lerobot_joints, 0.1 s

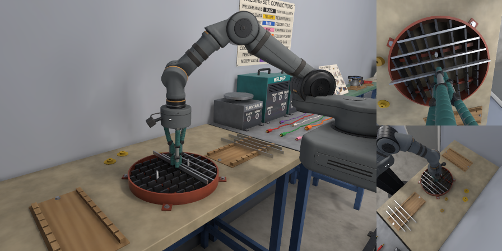R joints 3 -52 47 86 -15 54 96, 504 314 59, 2 0 -100, -87 -50 -2, 11. Torso joints 793. Base. Camera -124 810 440, 72 -63 -30, -66 -75 -1
{"j1.pos": 3.4, "j2.pos": -52.4, "j3.pos": 47.4, "j4.pos": 86.0, "j5.pos": -15.4, "j6.pos": 53.6, "j7.pos": 95.6, "grip.pos": 8, "t1.pos": 792.6, "forward.pos": 0.0, "left.pos": 0.0, "turn_left.pos": 0.0}

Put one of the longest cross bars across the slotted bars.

{"j1.pos": 3.6, "j2.pos": -52.9, "j3.pos": 47.5, "j4.pos": 86.4, "j5.pos": -15.2, "j6.pos": 53.0, "j7.pos": 96.0, "grip.pos": 0, "t1.pos": 792.6, "forward.pos": 0.0, "left.pos": 0.1, "turn_left.pos": 0.0}
